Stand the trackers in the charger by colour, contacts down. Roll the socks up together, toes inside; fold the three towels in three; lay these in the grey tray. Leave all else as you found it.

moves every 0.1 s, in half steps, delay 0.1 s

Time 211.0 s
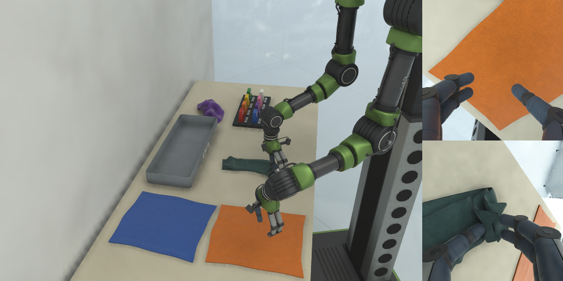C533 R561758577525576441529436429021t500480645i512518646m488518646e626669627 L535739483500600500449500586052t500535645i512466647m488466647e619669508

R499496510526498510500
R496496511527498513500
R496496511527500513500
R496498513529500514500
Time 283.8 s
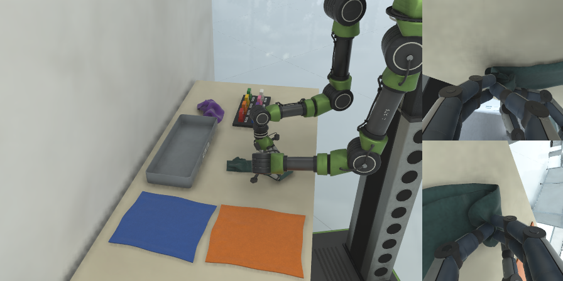C533 R559758586545568442542427446000t500493646i512506647m488506647e625697625 L556758574555574539442500581000t500504645i512496647m488495646e618696517

Lt500493496i500506497m500506497
L502502501
Lm500505498
hold
hold
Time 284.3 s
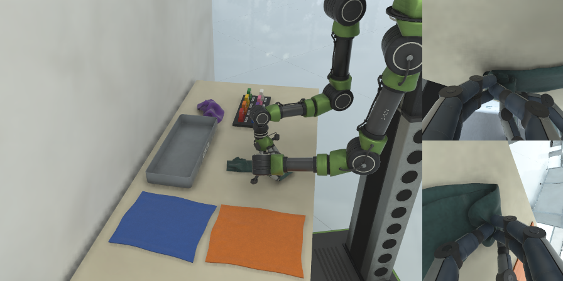C533 R559758586545568442542427446000t500493646i512506647m488506647e625697625 L557759574555574539442500581000t500503644i512497646m488496646e618696518

R499500502t500512494i500490495m500491496
R499500504t500504497i500498497m500498498
R498500506t500494499i500507499m500507499
R498500506t500490500i500510500m500509500
Rt500489501i500510500m500510500
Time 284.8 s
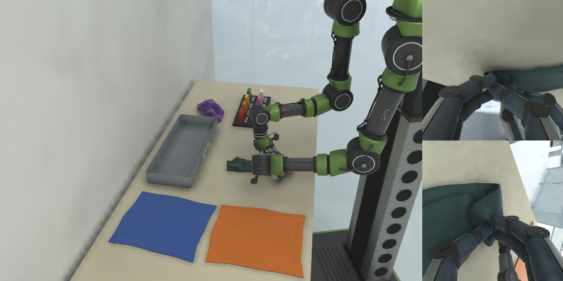C533 R559758586545568442542427446002t500490645i512509646m488509646e625697625 L557759574555574539442500581000t500503644i512497646m488496646e618696518

Rt500494501i500506500m500506500
Ri500502500m500502500
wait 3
R499498504
R495496509501502503500
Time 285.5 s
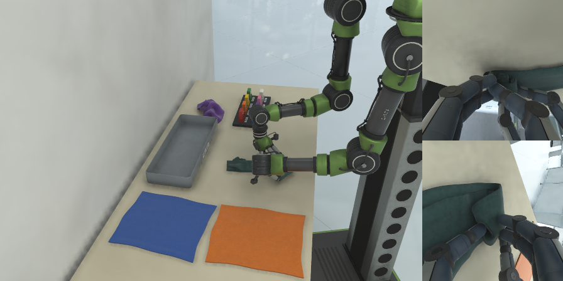C533 R558758587545568442542427446017t500482646i512516647m488516646e625697625 L557759574555574539442500581000t500503644i512497646m488496646e618696518

R489490515506502506500
R488482519513500513500
R491474514522500517500
R499470508527500521500
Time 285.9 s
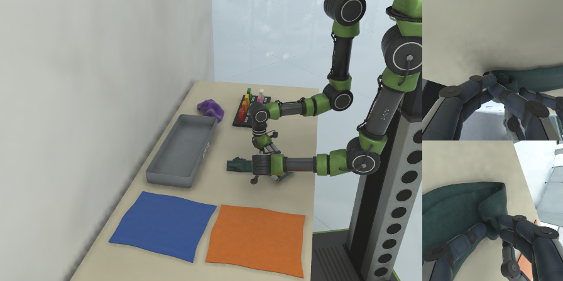C533 R556757589542572445544431443017t500482646i512516647m488516647e625697625 L557759574555574539442500581000t500503644i512497646m488496646e618696518

R506468502531500522500
R508472501532500525500
R509476497532500525500
R512484495532500525500
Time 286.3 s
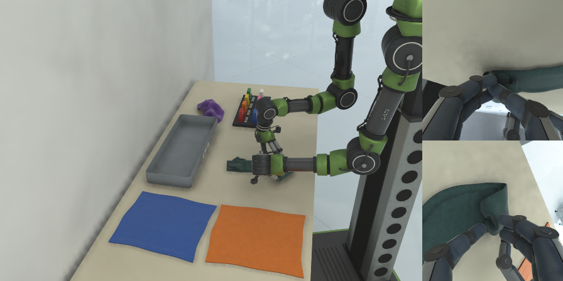C533 R556752590531586459552448432017t500482646i512516647m488516647e630696627 L557759574555574539442500581000t500503644i512497646m488496646e618696518

R516488490532500525500
R519492485532500525500
R525492481532502525500
R528494478530502524500
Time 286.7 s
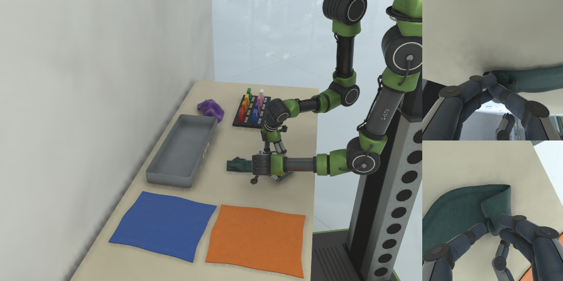C533 R558751589518595476558470424017t500482646i512516647m488516647e633696632 L557759574555574539442500581000t500503644i512497646m488496646e618696518

R528496478527502521500
R525498481522502517500
R518498485517502514500
R512498489
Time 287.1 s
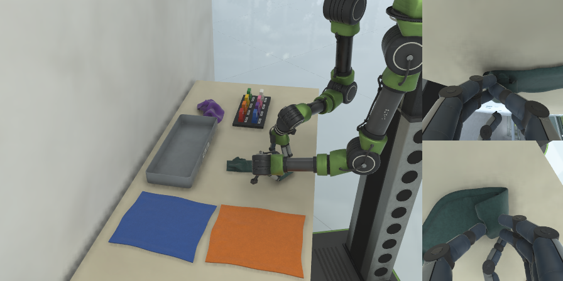C533 R562750586506599490560488421017t500482646i512516647m488516647e632695636 L557759574555574539442500581000t500503644i512497646m488496646e618696518

R508498494505500504500
hold
hold
hold
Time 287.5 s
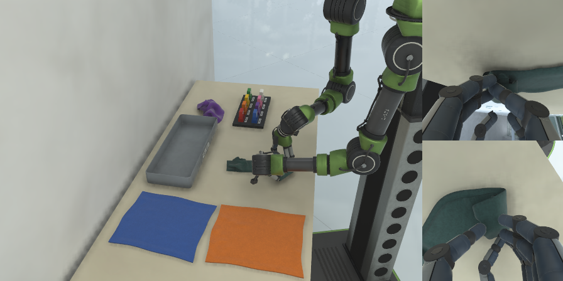C533 R563750585504600494560493420017t500482646i512516647m488516647e631695637 L557759574555574539442500581000t500503644i512497646m488496646e618696518

R503500497504500501500t500496500i500504500m500504500
R506502494507500504500t500494500i500506500m500506500
R510504489514498509500i500506500
R516506484520498515500
R519510479525498519500
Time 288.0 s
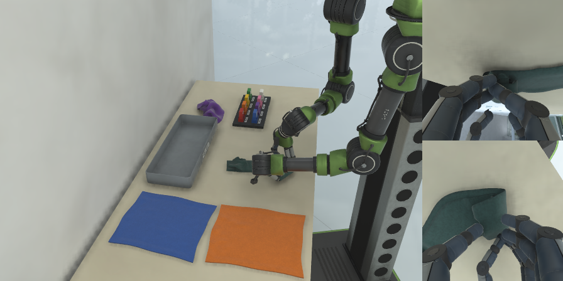C533 R564751585502600497560497420026t500477646i512521647m488521647e630695637 L557759574555574539442500581000t500503644i512497646m488496646e618696518

R521518480527498521500m500501500
R518528483525496519500
R514536488522496517500
R509540492517496512500
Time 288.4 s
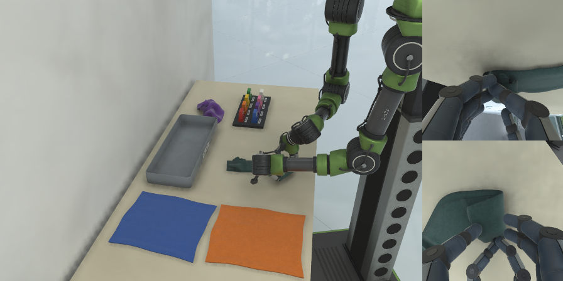C533 R566753582491599512560515422029t500476646i512523647m488522647e625696636 L557759574555574539442500581000t500503644i512497646m488496646e618696518

R506538496511498510500
R503532497
R503526499
R502518501
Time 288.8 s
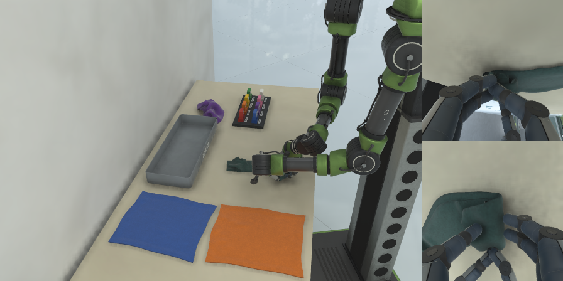C533 R567760581484597520560525424029t500476646i512523647m488522647e623696633 L557759574555574539442500581000t500503644i512497646m488496646e618696518

R502512501
hold
hold
hold
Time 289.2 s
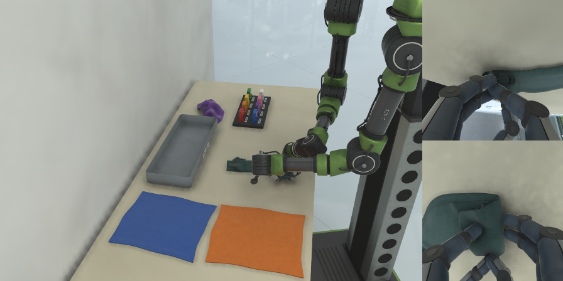C533 R567762581484597520560526424029t500476646i512523647m488522647e623696633 L557759574555574539442500581000t500503644i512497646m488496646e618696518

Rt500505500i500496500m500496500
R499502502i500495500m500495500
R499502504502498501500t500505500i500495500m500495500
R496502505t500506500i500495500m500495500
R496502505i500495500m500495500
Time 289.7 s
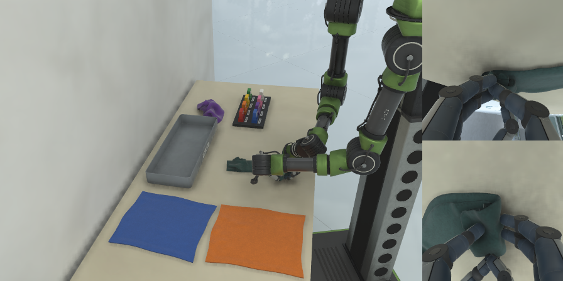C533 R567762581484597520561526425021t500481646i512518647m488518647e623696633 L557759574555574539442500581000t500503644i512497646m488496646e618696518

R496502507t500506500i500495500m500495500
Rt500506500i500495500m500495500
Rt500506500i500494500m500494500
R499502502t500501500i500494500m500494500
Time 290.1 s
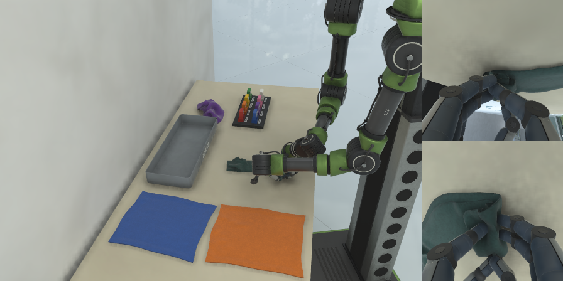C533 R566762582484596521561527425011t500485646i512513647m488514647e623696633 L557759574554574539442500581000t500503644i512497646m488496646e618696518

R499502502t500500499i500494499m500493499
Ri500493499m500493499
Ri500493499m500493499
Rm500493499
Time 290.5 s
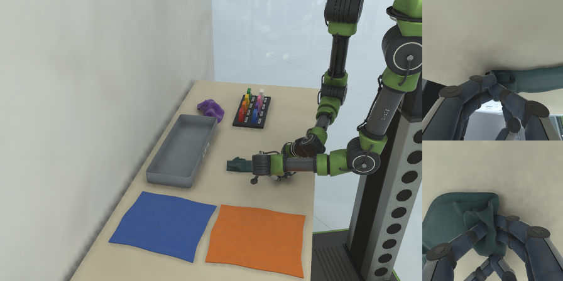C533 R566762582484596521561526425007t500484646i512508647m488509648e623696633 L557759574555574539442500581000t500503644i512497646m488496646e617696518

Ri500494499m500493499
Ri500498499m500497498
Rt500507498i500495498m500494497
Rt500513495i500491495m500490495
Rt500515494i500488495m500488495
Ri500489495
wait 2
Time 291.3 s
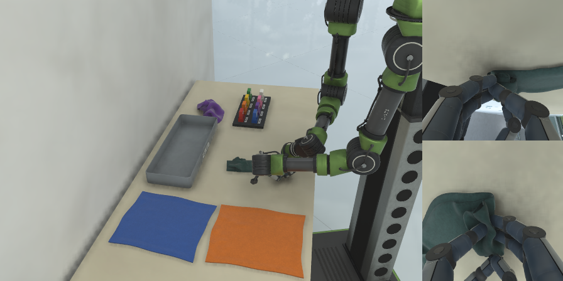C533 R566762582483596521561526425003t500485645i512504647m488506647e623696633 L557759574554574539442500581000t500503644i512497646m488496646e617696518

hold
L500496500
L499492497
L495484496
L494478494
L493474496
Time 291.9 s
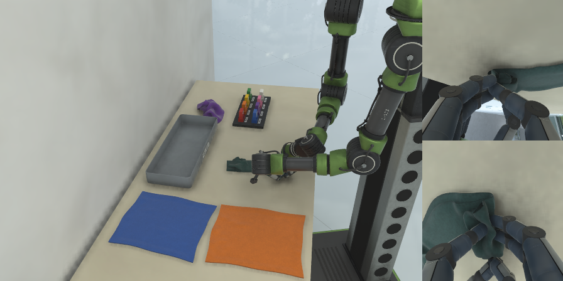C533 R566762582483596521561526425003t500485645i512504647m488506647e623696633 L556758574555574539442500581000t500503644i512497646m488496646e617696517

L494476494500498500500
L495482496
L497488497
hold
